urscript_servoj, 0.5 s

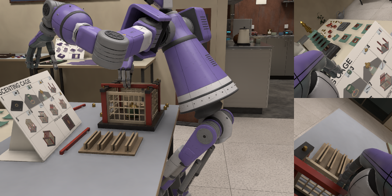R joints 97 22 -84 133 76 -63 0, 235 91 198, 0 2 -100, -32 95 2, 9, tips 15 35 124, 23 59 125, 7 59 125, -10 42 61. L joints -37 72 87 123 86 -78 15, 368 439 326, 0 0 -100, -100 0 0, 96, tips 15 12 123, 21 -106 124, 4 -106 125, -13 -107 122. Torso joints 433. Base. Camera -547 1183 481, 51 -82 -25, -85 -52 -2
servoj([1.6867, 0.3883, -1.4623, 2.3268, 1.3301, -1.1010, -0.0019]) # right
rq_move(232) # right
set_thumb([0.015, 0.035, 0.124]) # right
set_index([0.023, 0.059, 0.125]) # right
set_middle([0.007, 0.059, 0.125]) # right
set_ring([-0.010, 0.042, 0.061]) # right
servoj([-0.6474, 1.2516, 1.5115, 2.1407, 1.4958, -1.3556, 0.2571]) # left
rq_move(0) # left
set_thumb([0.015, 0.012, 0.123]) # left
set_index([0.021, -0.106, 0.124]) # left
set_middle([0.004, -0.106, 0.125]) # left
set_ring([-0.013, -0.107, 0.122]) # left
set_torso([0.433])
set_base([0.000, 0.000, 0.0000])

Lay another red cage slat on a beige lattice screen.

servoj([1.6641, 0.3891, -1.4877, 2.3142, 1.2996, -1.0910, -0.0209]) # right
rq_move(255) # right
set_thumb([0.016, 0.040, 0.123]) # right
set_index([0.023, 0.056, 0.124]) # right
set_middle([0.007, 0.056, 0.124]) # right
set_base([0.000, 0.000, 0.0003])
